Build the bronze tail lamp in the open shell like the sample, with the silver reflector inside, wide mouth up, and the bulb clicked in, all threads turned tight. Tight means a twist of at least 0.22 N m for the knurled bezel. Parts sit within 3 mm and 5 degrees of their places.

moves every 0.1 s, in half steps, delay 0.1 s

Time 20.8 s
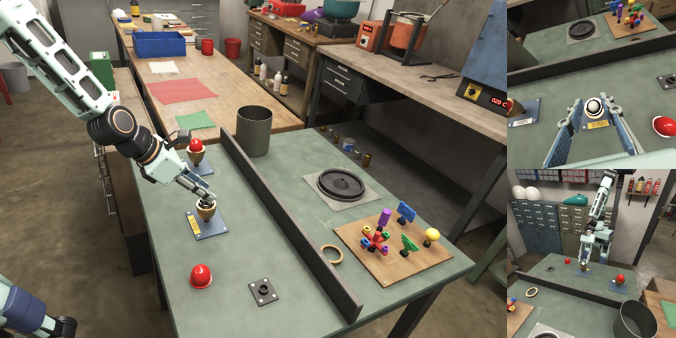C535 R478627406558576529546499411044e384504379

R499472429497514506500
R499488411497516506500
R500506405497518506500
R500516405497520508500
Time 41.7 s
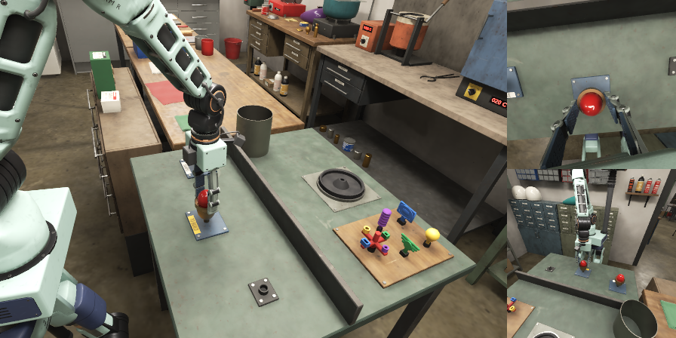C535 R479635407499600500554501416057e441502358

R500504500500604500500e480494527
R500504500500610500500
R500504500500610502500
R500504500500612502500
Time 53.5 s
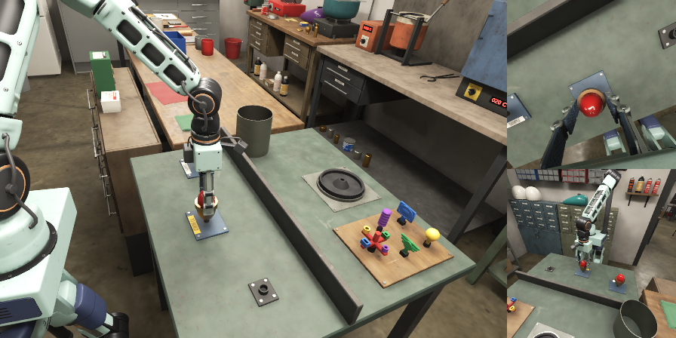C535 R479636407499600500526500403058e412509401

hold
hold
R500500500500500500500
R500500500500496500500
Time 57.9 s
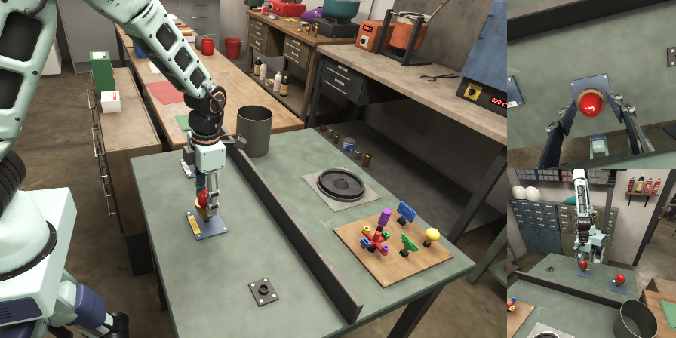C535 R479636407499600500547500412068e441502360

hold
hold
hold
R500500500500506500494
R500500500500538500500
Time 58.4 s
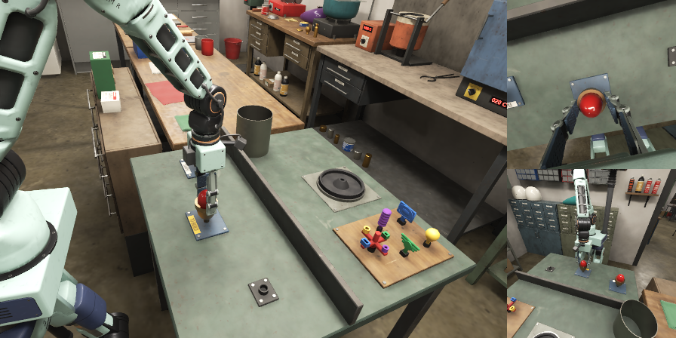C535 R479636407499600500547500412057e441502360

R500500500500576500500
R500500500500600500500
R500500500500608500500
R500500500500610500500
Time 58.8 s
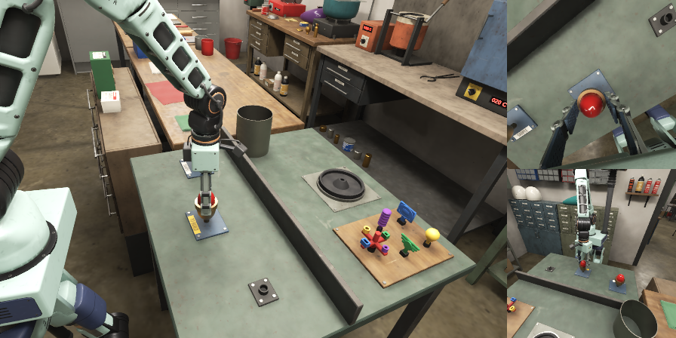C535 R479636407499600500500500400057e438502363

R500500500500610502500
R500500500500610502500
R500500500500612500500e482496526
R500500500500610500500
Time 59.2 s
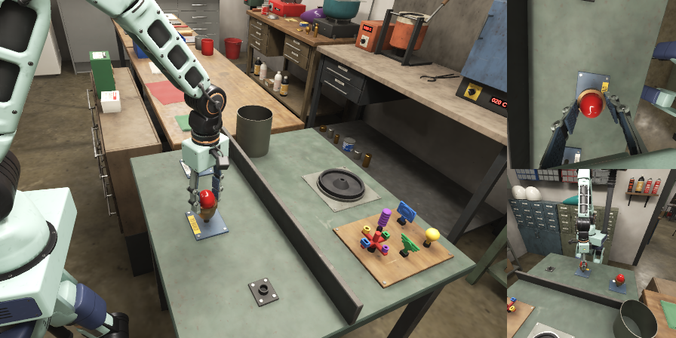C535 R479636407499600500427500432057e435501367

R500500500500612502500
R500500500500610502500
R500500500500610502500
R500500500500612502500
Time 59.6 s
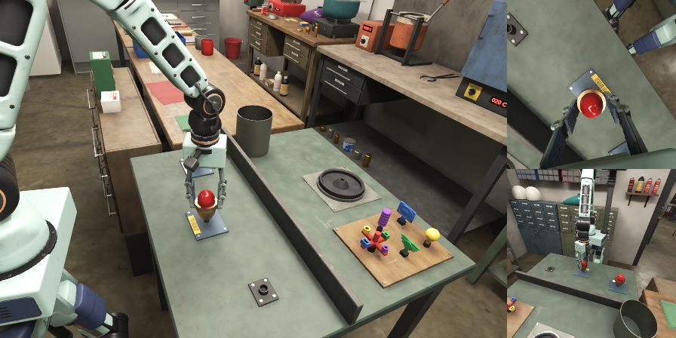C535 R479636407500600500400500498057e432500372

R500500500500610502500
R500500500502610502500
R500500500502610502500
R500500500502610502500
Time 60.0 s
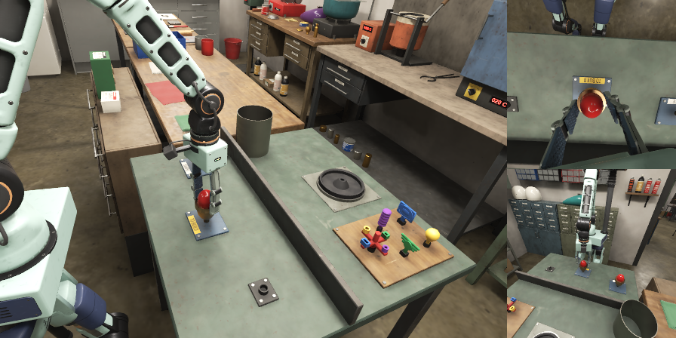C535 R479636407500600500439501579057e429500376

R500500500502610502500e484506524
R500500500502610502500
R500500500502610502500
R500500500502610500500
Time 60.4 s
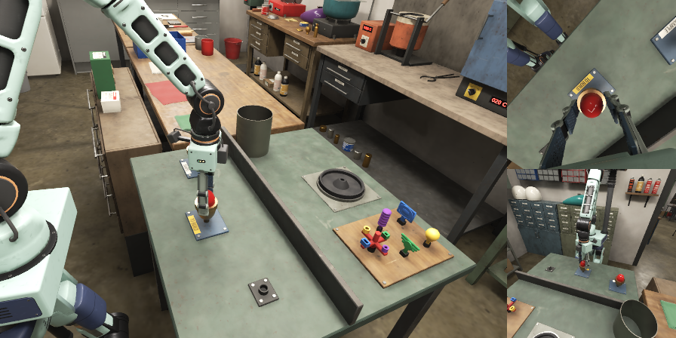C535 R479636407500600499517501598057e425502381

R500500500502610500500
R500500500502612500500
R500500500500610500500
R500500500500610500500
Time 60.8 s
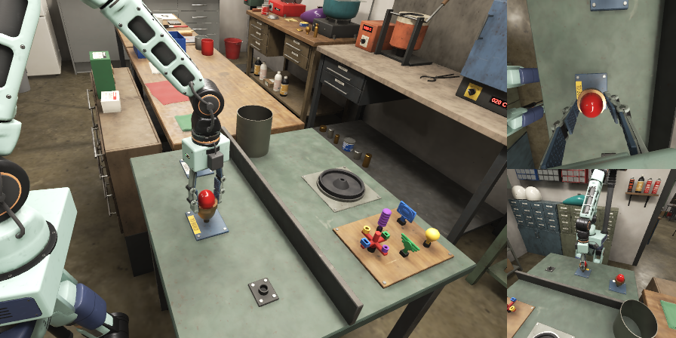C535 R479636407499600500579501562057e422503386

R500500500500610500500
R500500500500610500500e476514535
R500500500500608502500
R500500500500606502500
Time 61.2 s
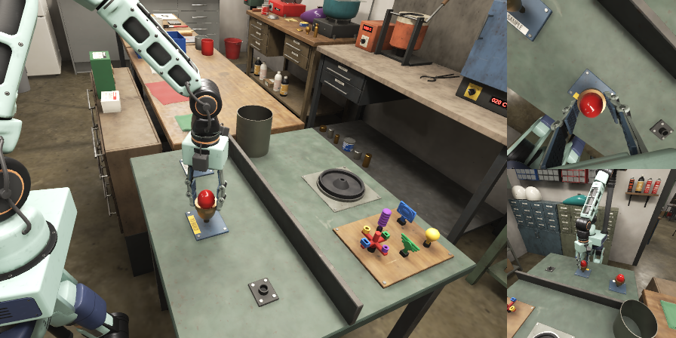C535 R479636407500600500596500474057e418505391

R500500500500600502500
R500500500500580502500
R500500500500554502500
R500500500500530502500
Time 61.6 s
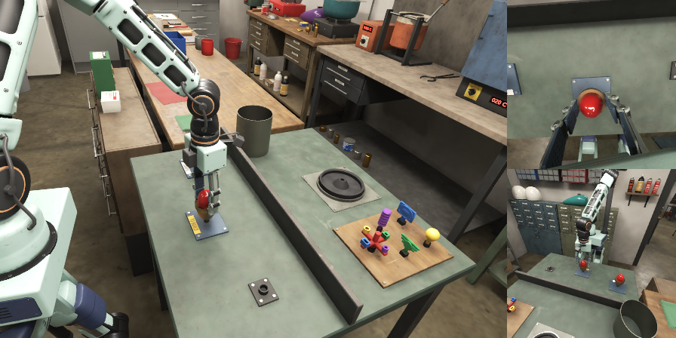C535 R479636407500600500556500417057e413508398

hold
hold
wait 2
R498500500
hold
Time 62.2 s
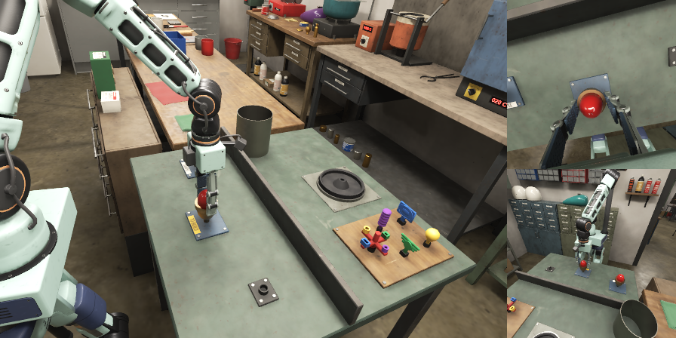C535 R479636407500600500546500411057e413508399

hold
R498500500500504500516
hold
hold
R500500500
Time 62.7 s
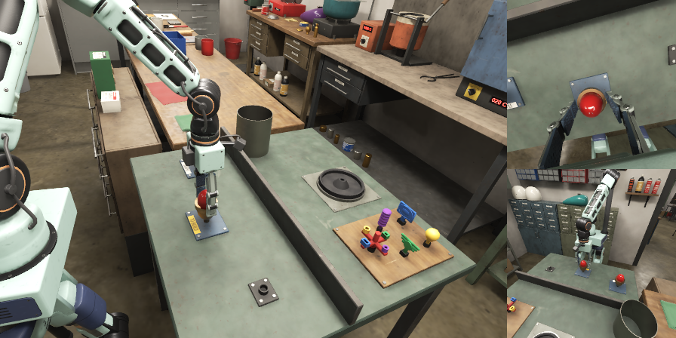C535 R479636407500600500545500411072e413508399

hold
hold
R500494500
R500482500
R500464500
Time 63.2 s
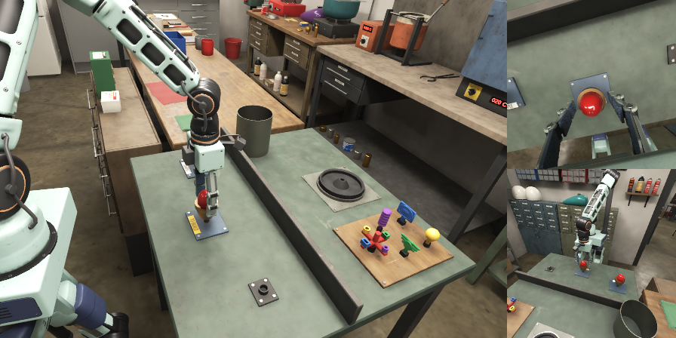C535 R479635407500600500545500411074e412508399

R500446500
R496430497
R495420495e464476468
R491420493500500502500e454486483
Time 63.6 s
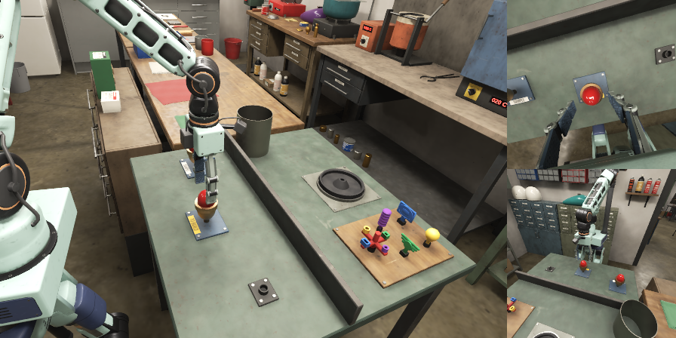C535 R478622407500600500545500411074e408504393

R485428490e450494494
R483446489e458498500
R485462490e468500499
R491478493e482502501
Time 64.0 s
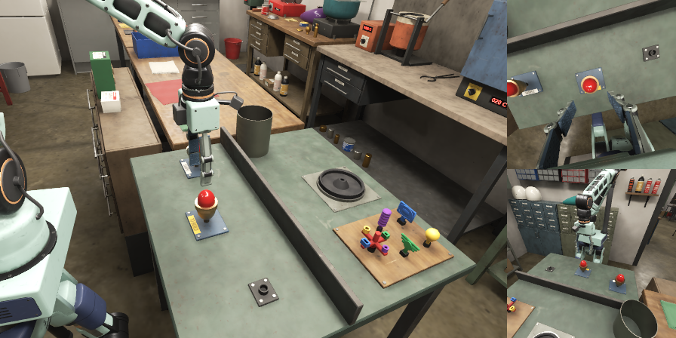C535 R475608405500600500545501410074e398501390

hold
hold
hold
hold
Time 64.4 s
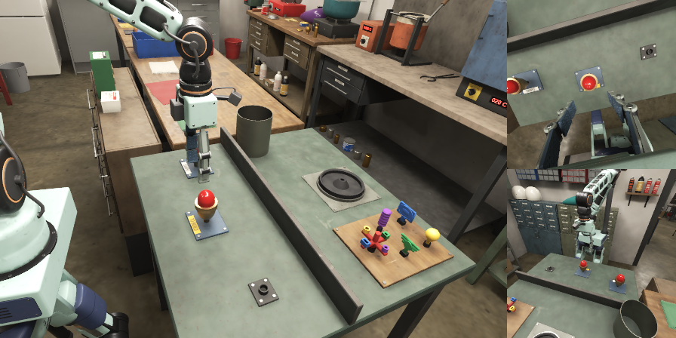C535 R475606404499600500545500410074e396501390

hold
hold
hold
hold
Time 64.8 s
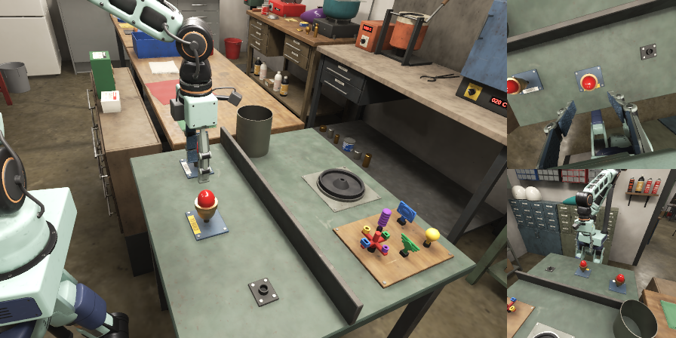C535 R475606404499600500545500411074e396501390

hold
hold
hold
hold
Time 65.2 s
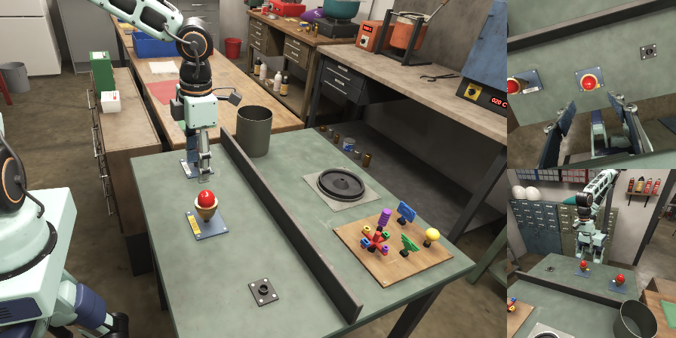C535 R475606404499600500545500411074e396501390

done
